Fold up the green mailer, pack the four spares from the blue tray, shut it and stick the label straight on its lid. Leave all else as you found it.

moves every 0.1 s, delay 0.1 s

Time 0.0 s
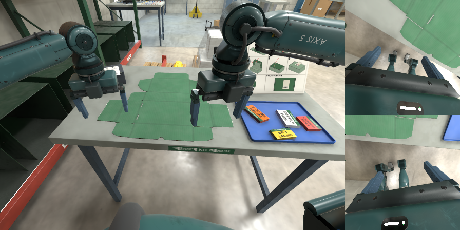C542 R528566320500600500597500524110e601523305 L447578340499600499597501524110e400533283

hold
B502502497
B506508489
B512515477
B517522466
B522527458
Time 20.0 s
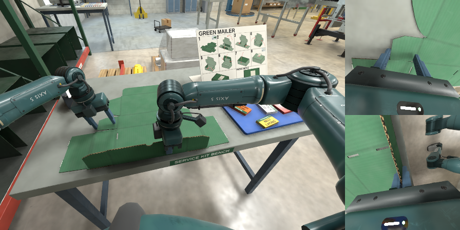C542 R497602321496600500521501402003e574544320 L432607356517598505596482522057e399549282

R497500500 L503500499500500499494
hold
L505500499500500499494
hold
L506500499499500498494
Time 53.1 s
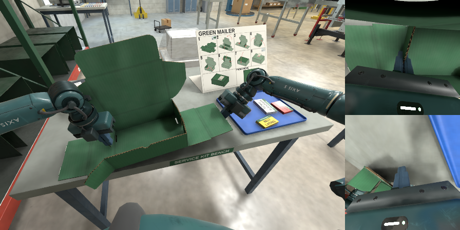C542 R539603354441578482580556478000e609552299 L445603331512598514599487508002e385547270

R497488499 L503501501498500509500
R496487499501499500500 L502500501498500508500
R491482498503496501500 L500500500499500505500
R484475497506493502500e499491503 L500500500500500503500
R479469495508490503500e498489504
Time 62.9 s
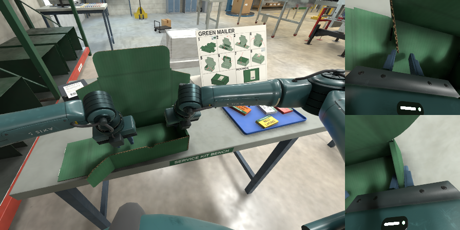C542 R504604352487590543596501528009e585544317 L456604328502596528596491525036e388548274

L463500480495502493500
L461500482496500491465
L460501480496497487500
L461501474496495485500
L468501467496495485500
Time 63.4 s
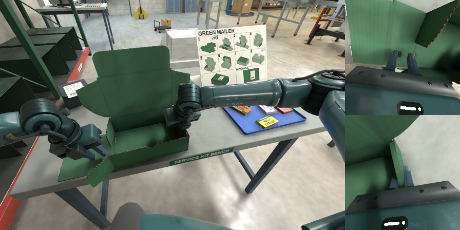C542 R504604352487590543596501528009e585544317 L436604317520596521592474528018e371548248

L481501462497495485500
L497501457497494484500
L511501456496494484500
L520501458496494484500
L529501469496495484500
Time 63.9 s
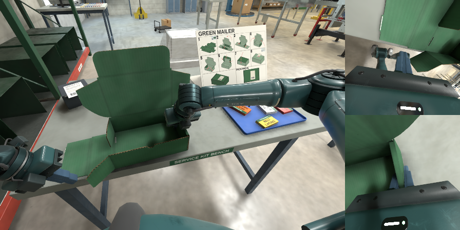C542 R504604352487590543596501528009e585544317 L432604295545587519578451539000e365545221

L538501485496495484500
L542502504496495484500e501509518
L540502520496494484500e504515531
L522501525497495488500e504511526
L493501518499498494500
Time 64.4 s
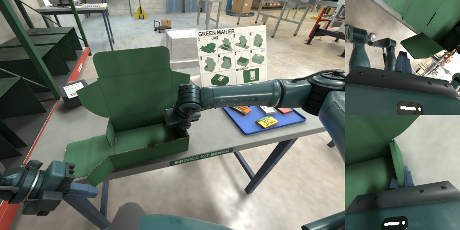C542 R504604352487590543596501528009e584544317 L451605294566573520557435550000e367550229

L475499515
L473499517
L479499523501502500500
L485500528504504501500
L492500532506506502500
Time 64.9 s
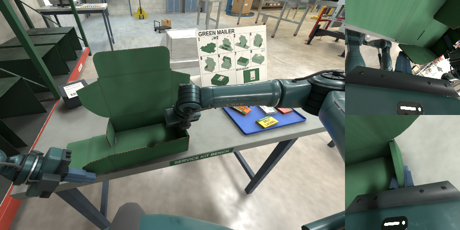C542 R504604352487590543596501528009e585544317 L441605304568571520556433549000e367550231

L499499534507508503500
L508499533508508503500
L518499531508507502500
L524499525508507502500
L526500518508508502500
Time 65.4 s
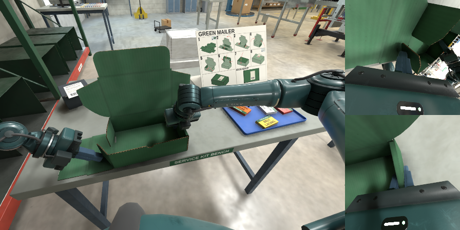C542 R504604352487590543596501527009e584544317 L445604320568571520564430531000e372555246

L528500510507507502500e509501521
L530501503504504501500
L530501495502502501500
L529502487
L522502486
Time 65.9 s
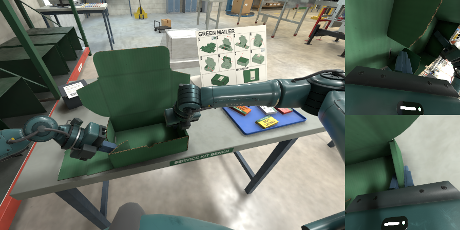C542 R504604352487590543596501527009e584544317 L460604322567571520569430519000e376556254

L511501493
hold
hold
L489501503498498500500
L470500509496495500500
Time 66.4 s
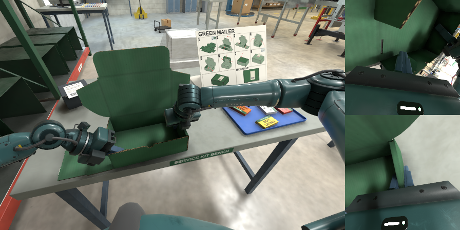C542 R504604352487590542596501527009e584544317 L464604319567571520568430519000e376556254

L456499511494493500500
L451497506493493500500
L451495500492493501500
L450494495493493501500
L451495493493493501500
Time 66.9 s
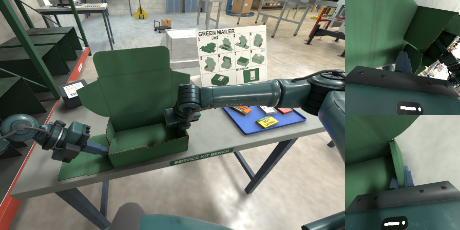C542 R504604352487590542596501527009e584544317 L441603321564574520565433536000e370552243

L451498493493493501500
L451500493493493501500e494491482
L450503493492493501500e495491485
L450504494492493501500e496492486
L451505494493493501500
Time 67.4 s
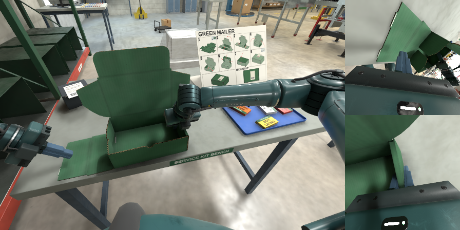C542 R504604352487590542596501527009e584544317 L414602317561577518560440553000e367548234

L462504495495494501500
L482502498497497500500
L496501500
hold
hold
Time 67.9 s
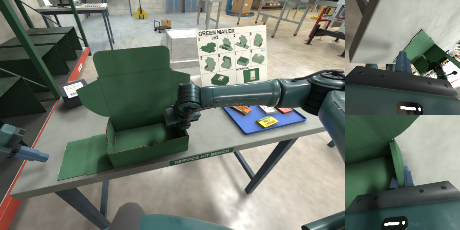C542 R504604352487590543596501527009e584544317 L401603315559579518557444560000e367547232

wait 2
L500501501
hold
L500501501
hold
L500501501
hold
R500507498498499504500 L501503503
R500506498497499508500 L502505504
R500505498496500509500 L502505504500501500500
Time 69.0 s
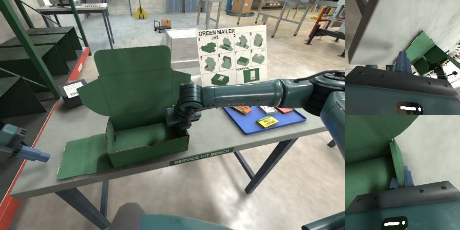C542 R504604352482589541596506528009e587544315 L402604316559579518557444560000e367548233

R500504499497500508500 L504504504
R499503498497500506500 L512504506
L520503507
L525501507
R499504499499500500500 L524500507
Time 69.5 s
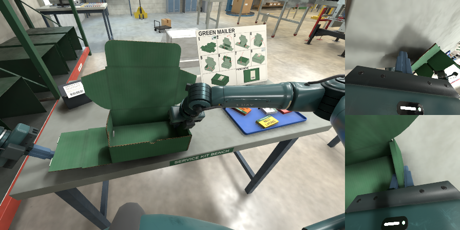C542 R504604352475589539595514527009e591545313 L409605319559579517557444560000e368549236

R499505499500499496500 L516496504
R498506499501499493500 L507492502
R498507499502500491500 L503489501
R499508499502500491500 L504487502500501501500
R499508499 L509482503503504501500
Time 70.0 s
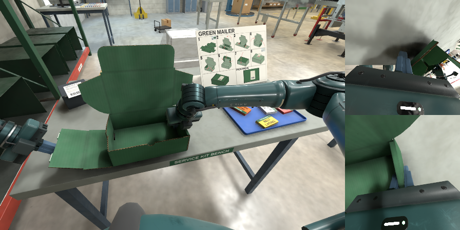C542 R504604352485590542596503528009e585544316 L414601320559579517558444559000e368548238

L516476505506508501500
L521470506508510502500
L524467507509512503500
L527468508509513503500e504491516
L531472509509513503500e505491518
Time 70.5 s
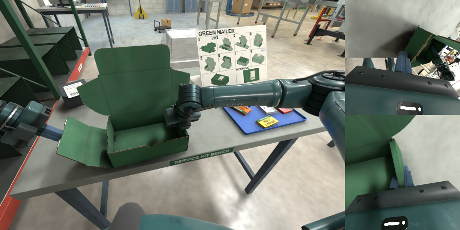C542 R504604352486590542596502528009e585544317 L426585324559579517570439539000e369545243

L535477510509512503500e507494521
L537482510508511502500e509497523
L534488510505507502500e510497523
L529494509501502503512e510494522
L523501509498500507500e512492524
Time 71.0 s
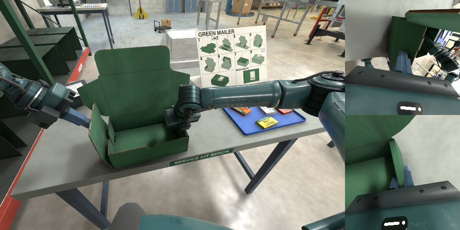C542 R504604352486590542596501528009e585544317 L444577328557580517577440521000e374542255

L519505510497500511526e516492528
L515509509496500514500e519489530
L512513508495499516525e520488529
R500508499 L508516508495499518500e522490528
L505517507495500518526
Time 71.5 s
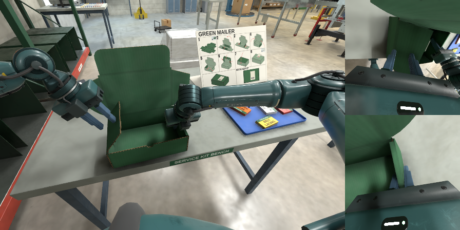C542 R504604352487590542596501528009e585544317 L451582332534594510590465525042e384537270

L500516505495500518500
L495514504495499517519
L495509503497499511500
hold
hold
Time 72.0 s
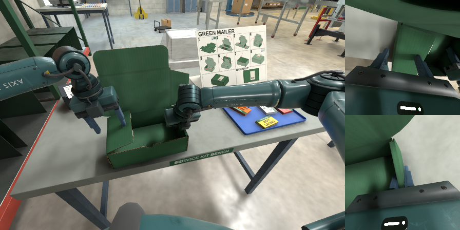C542 R504604352487590542596501528009e584544317 L451587334512599504596487526070e392534278

L498503501500500502500
L497510502501500508500
L495517503502499513500
L495522503504499511497
L494526503506500506488
